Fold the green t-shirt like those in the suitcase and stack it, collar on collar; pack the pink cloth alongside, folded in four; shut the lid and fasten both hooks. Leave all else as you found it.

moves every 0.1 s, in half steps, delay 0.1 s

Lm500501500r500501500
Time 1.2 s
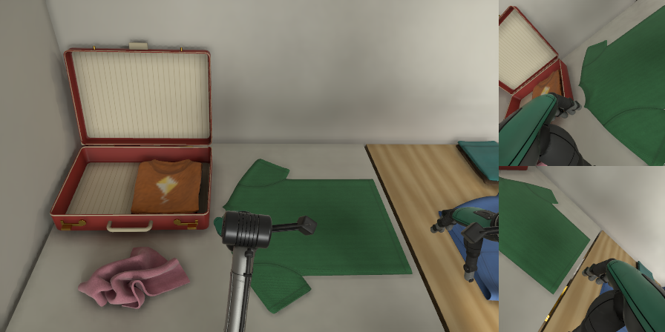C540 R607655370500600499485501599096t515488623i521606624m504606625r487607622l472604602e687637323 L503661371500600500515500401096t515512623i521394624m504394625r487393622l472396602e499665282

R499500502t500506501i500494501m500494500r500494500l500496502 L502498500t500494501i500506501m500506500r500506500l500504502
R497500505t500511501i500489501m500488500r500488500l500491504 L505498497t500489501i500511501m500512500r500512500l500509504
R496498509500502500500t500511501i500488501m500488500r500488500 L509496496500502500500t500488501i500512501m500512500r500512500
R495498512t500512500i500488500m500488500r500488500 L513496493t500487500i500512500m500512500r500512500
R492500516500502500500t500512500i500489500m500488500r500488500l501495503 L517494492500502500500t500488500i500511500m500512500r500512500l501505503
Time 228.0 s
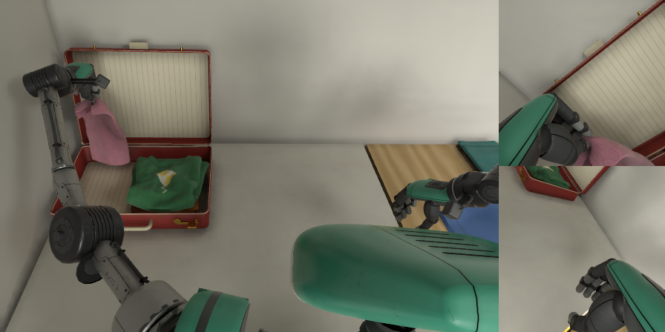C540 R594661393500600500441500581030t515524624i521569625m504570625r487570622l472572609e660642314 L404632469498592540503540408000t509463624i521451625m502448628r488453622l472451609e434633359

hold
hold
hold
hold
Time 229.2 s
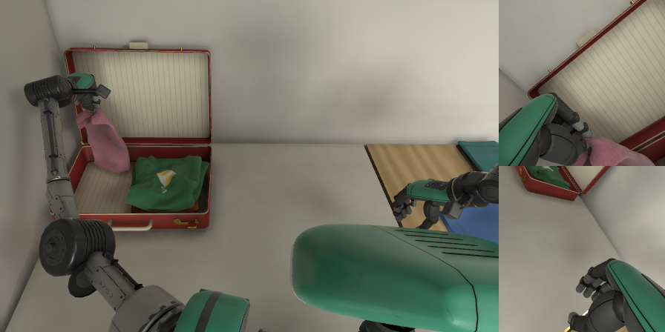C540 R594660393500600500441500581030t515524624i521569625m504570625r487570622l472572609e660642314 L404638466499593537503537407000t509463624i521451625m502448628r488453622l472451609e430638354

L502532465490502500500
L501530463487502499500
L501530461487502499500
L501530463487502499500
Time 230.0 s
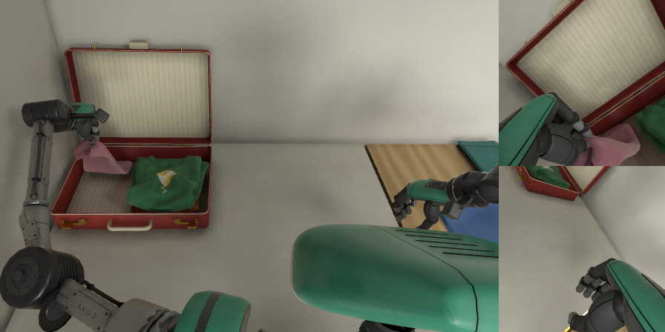C540 R594660393500600500441500581030t515524624i521569625m504570625r487570622l472572609e660642314 L405653450499598521502521402000t509463624i521452625m502448628r488453622l472451609e420641340

L501530463490502500500
L501530463488502501500
L501530463487502499500
L501532463487502499500
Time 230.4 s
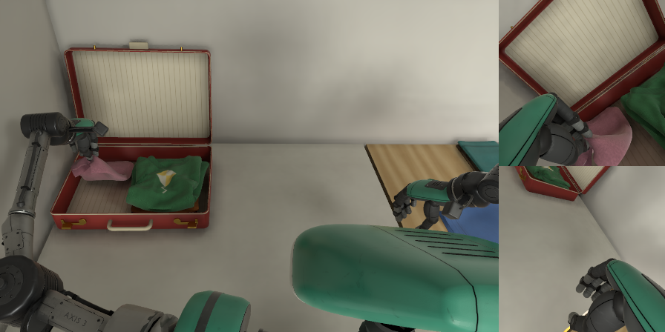C540 R594660393500600500441500581030t515524624i521569625m504570625r487570622l472572609e660642314 L405659442499599514501514401000t509463624i521452625m502448628r488453622l472451609e417636331

L502532465487500499500
L502532467487500499500
L500532467487500499500e496490483
L500534467485500499500
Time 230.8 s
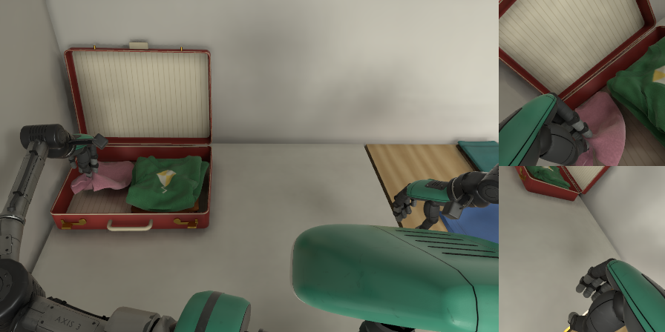C540 R594660393500600500441500581030t515524624i521569625m504570625r487570622l472572609e660642314 L406666434500600505500505400000t509463624i521452625m502448628r488453622l472451609e415631325

L501532471485500499500
L502530475488500501500
L501524477490500500500
L500520482490500500500
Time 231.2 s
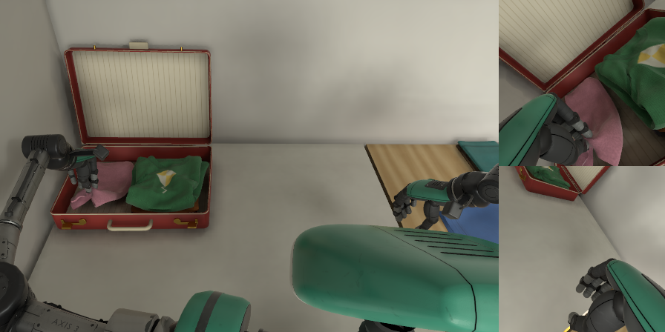C540 R594660393500600500441500581030t515524624i521569625m504570625r487570622l472572609e660642314 L406673428500600495501495400000t509463624i521452625m502448628r488453622l472451609e415629322

L501516485492500500500
L500512490
hold
L500500498498502500500
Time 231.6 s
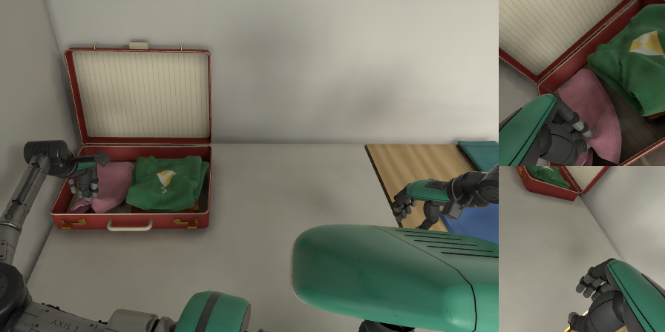C540 R594660393500600500441500581030t515524624i521569625m504570625r487570622l472572609e660642314 L406677424500600490501490400000t509463624i521452625m502448628r488453622l472451609e414628321

L502500500
hold
hold
hold
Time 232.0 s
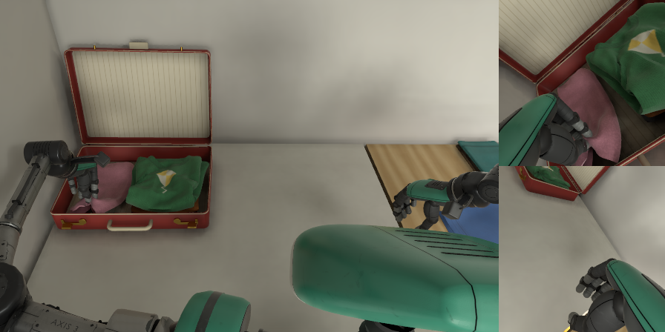C540 R594660393500600500441500581030t515524624i521569625m504570625r487570622l472572609e660642314 L406677424500599489500489401000t509463624i521452625m502448628r488453622l472451609e415628321

L500506498
L500514498498498500500
L499518496496500499500
L501520498496500499500
L500520498496500501500
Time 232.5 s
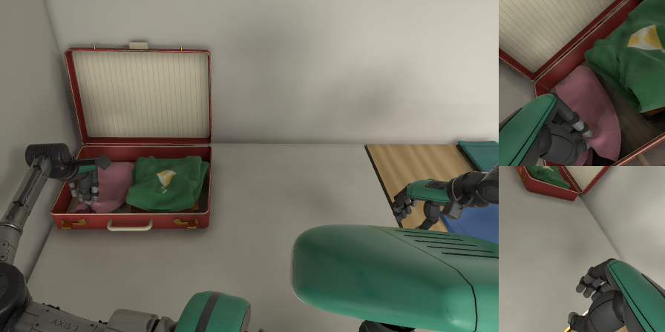C540 R594660393500600500441500581030t515524624i521569625m504570625r487570622l472572609e660642314 L406680423500599488500488401000t509463624i521452625m502448628r488453622l472451609e415629322

L500516498
L500508498
hold
hold
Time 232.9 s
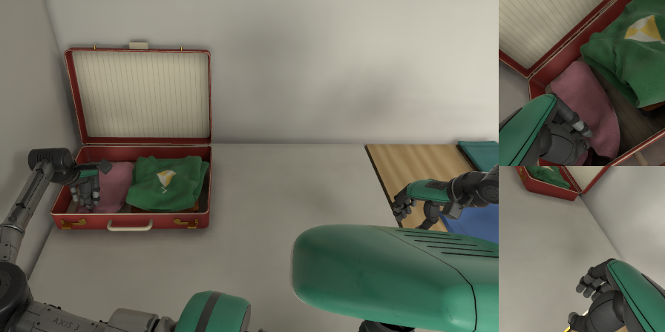C540 R594660393500600500441500581030t515524624i521569625m504570625r487570622l472572609e660642314 L406683423500599486500486401000t509463624i521452625m502448628r488453622l472451609e415629322

L500500502t510462481i497521489
Lt508475490i498510495m502506495r499492501l498493501
L499498504t506501498i500487501m501487498r499481501l497483502
L499498506t506520501i500474501m500473500r499471500l500471500
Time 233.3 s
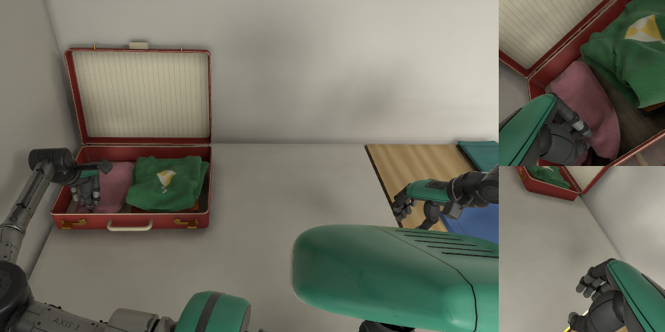C540 R594660393500600500441500581030t515524624i521569625m504570625r487570622l472572609e660642314 L406684423500599486500486401000t509463624i520450625m502447627r487449622l471448610e415629322

L500498508t506525501i501471500m502479499r500479500
L500496510t503524501i500477499m502485499r501490499
L500494510t501510500i500491499m502494498r501493499l501493499
L500494510t500502500
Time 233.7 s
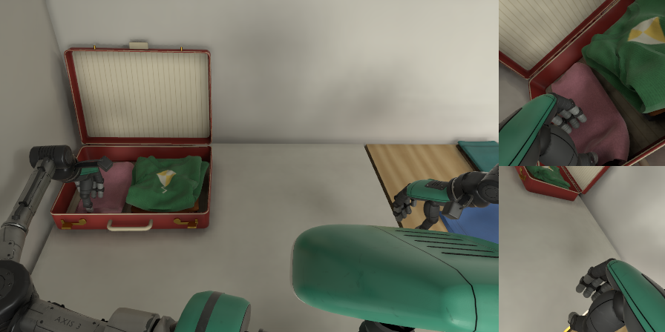C540 R594660393500600500441500581030t515524624i521569625m504570625r487570622l472572609e660642314 L406683425500599486500486401050t515486624i521420625m504423626r487425622l472421610e415631324

L501490512502500500500
L499490513504500499500i500501500
L499488515504500499500t500499500
L501484514504500501500
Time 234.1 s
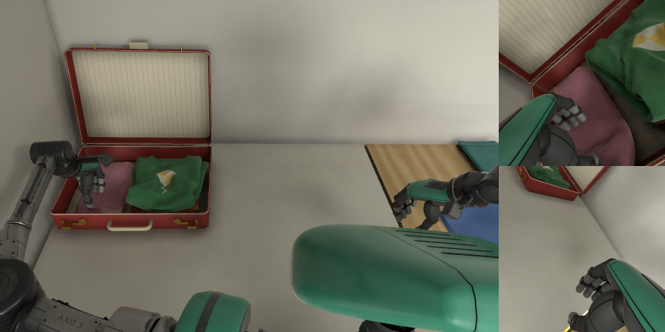C540 R594660393500600500441500581030t515524624i521569625m504570625r487570622l472572609e660642314 L406681428500599488500488401051t515486624i521420625m504420625r488420622l472418609e415633326

L502482516506498501500
L502482518506498501500
L502482518506498501500
L502488518506498501500
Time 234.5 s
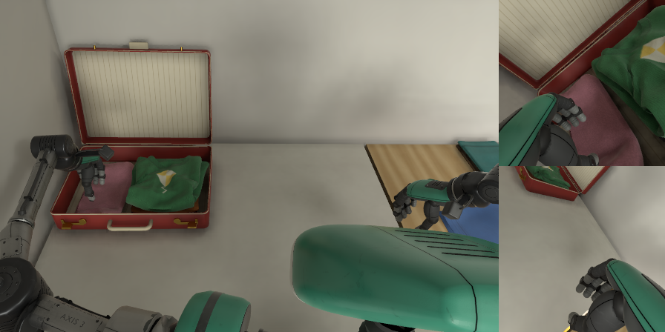C540 R594660393500600500441500581030t515524624i521569625m504570625r487570622l472572609e660642314 L406678432500600492501492400051t515486624i521420625m504420625r488420622l472418609e416635329

L503492520506498501500
L503496520506498501500
L503500520506498499500
L503504520506498501500
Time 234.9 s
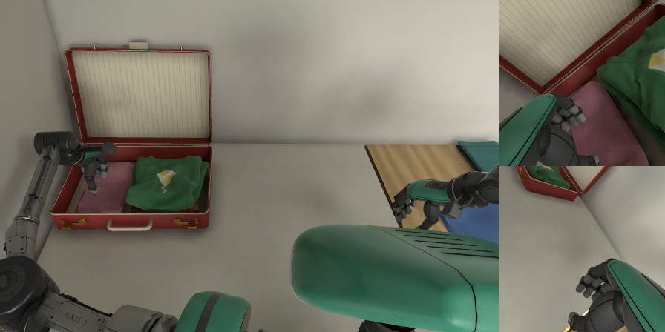C540 R594660393500600500441500581030t515524624i521569625m504570625r487570622l472572609e660642314 L407676436500600496503496400050t515486624i521420625m504420625r488420622l472418609e416637331

L503506522
L503508520504498501500
L501504514
L501502504
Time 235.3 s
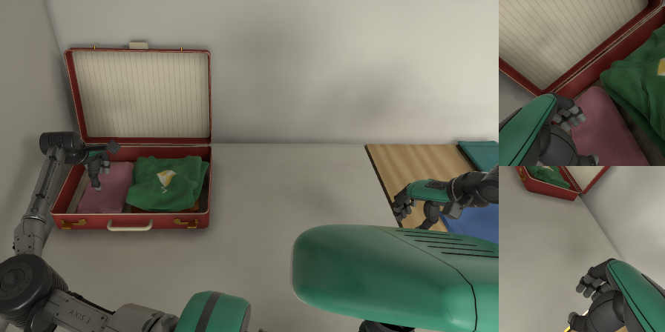C540 R594660393500600500441500581030t515524624i521569625m504570625r487570622l472572609e660642314 L407678441500600500504500400050t515486624i521420625m504420625r488420622l472418609e418640334

hold
hold
hold
L500506500500502500500
L500514500500504500500
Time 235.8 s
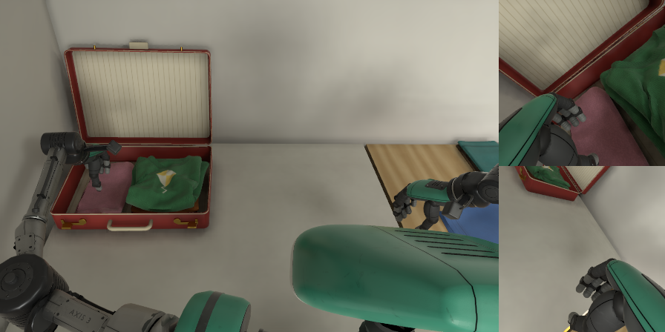C540 R594660393500600500441500581030t515524624i521569625m504570625r487570622l472572609e660642314 L407678441500600500504500400050t515486624i521420625m504420625r488420622l472418609e418640334

L502522500500504500500
L502528500500506500500
L502530500500506500500
L500528500502506500500
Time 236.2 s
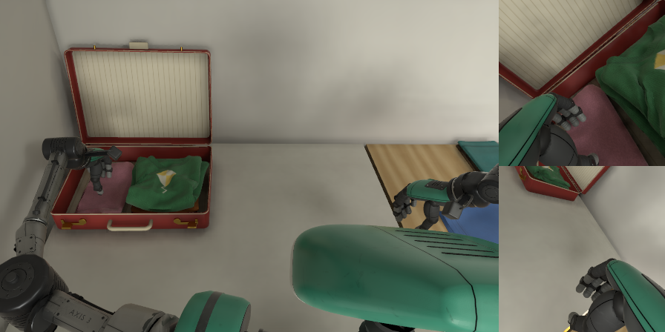C540 R594660393500600500441500581030t515524624i521569625m504570625r487570622l472572609e660642314 L408683441500600500501500400050t515486624i521420625m504420625r488420622l472418609e418640334

L500524500
L500518500500504500500
L502510500
hold
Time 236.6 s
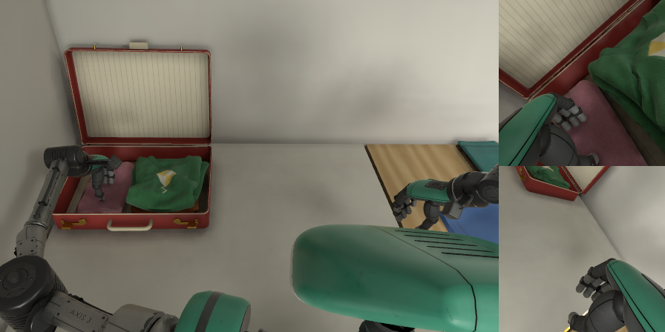C540 R594660393500600500441500581030t515524624i521569625m504570625r487570622l472572609e660642314 L408688441500600500497500400050t515486624i521420625m504420625r488420622l472418609e418641334

hold
hold
L500502500
L500506500498500500500
L500508500
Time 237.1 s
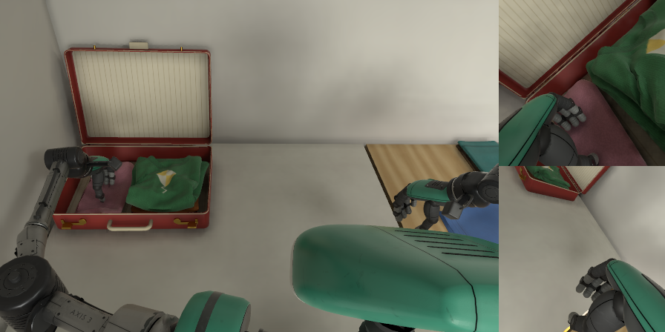C540 R594660393500600500441500581030t515524624i521569625m504570625r487570622l472572609e660642314 L408689441500600500497500400050t515486624i521420625m504420625r488420622l472418609e418641334

L500508500498500500500
hold
Lm499501501
hold
Lt499500500i500501500
L500506500t500497500i500503500m500503500r500503500l500502500
Lt500495500i500505500m500505500r500505500l500504500
Lm500505500l500504500
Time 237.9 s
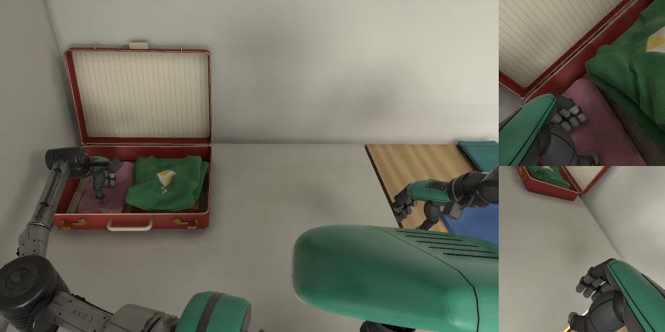C540 R594660392500600500441500581030t515524624i521569625m504570625r487570622l472572609e660642314 L408689441500600499497499400050t515486624i521421625m504421625r488420622l472419609e418642335

L500506500498500499500t500495500i500505500m500505500r500505500l500504500
Lt500496500i500505500m500505500r500505500l500504500
Lt500496500m500505500r500505500l500505500
L500506498t500495500i500505500m500505500r500505500l500505500
